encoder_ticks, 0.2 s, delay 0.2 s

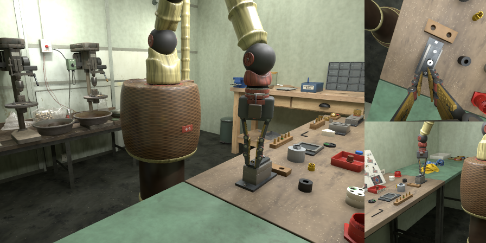R joints 10 29 35 86 0 29 51, 597 -99 906, 0 0 -100, 87 49 0, 15. Torso joints 341. Base. Camera 963 -682 1174, -74 63 -23, 65 76 -1
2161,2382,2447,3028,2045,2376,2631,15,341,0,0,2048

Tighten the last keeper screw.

2162,2380,2450,3030,2043,2375,2905,7,341,0,0,2048
